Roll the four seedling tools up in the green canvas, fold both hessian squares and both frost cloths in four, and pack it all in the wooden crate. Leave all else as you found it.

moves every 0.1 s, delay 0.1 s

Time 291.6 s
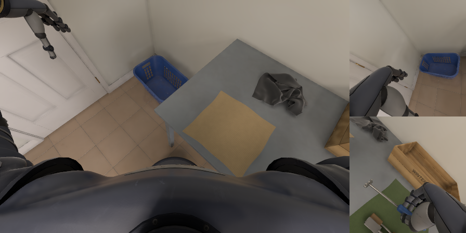C566 R664616207500600500554500584010t515533624i521559625m503558625r488557622l472555610e581597184 L412572350500600500501500400096t515512623i521394624m504394625r487393622l472396602e380581281 E500566

R512521473500504499500t500521492
R509520477499504500500
R506515483499503500500
R504511489
R502505495
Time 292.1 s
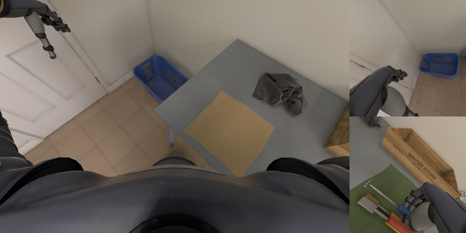C566 R669627194500600500560500580010t515533624i522559625m503558625r488557622l472555610e583596184 L412572350500600500501500400096t515512623i521394624m504394625r487393622l472396602e380581281 E500566

R500501499
hold
hold
R500504500
R500508500500501500500
R500512500
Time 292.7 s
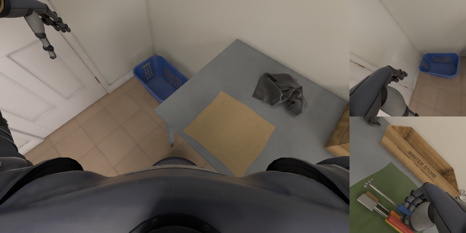C566 R670628194500600500560500580010t515533624i522559625m503558625r488557622l472555610e583596184 L412572350500600500501500400096t515512623i521394624m504394625r487393622l472396602e380581281 E500566

R500515500
R500515500
R500513500
R500510500
R500507500
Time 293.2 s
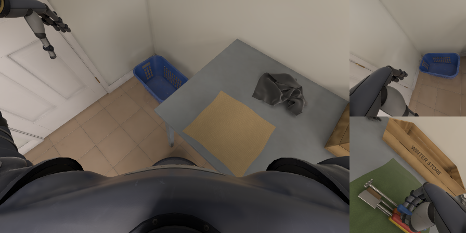C566 R670636194500600500560500580010t515533624i522559625m503558625r488557622l472555610e582599186 L412572350500600500501500400096t515512623i521394624m504394625r487393622l472396602e380581281 E500566

hold
hold
Ri499488496m501493497r500497499
hold
R500500500
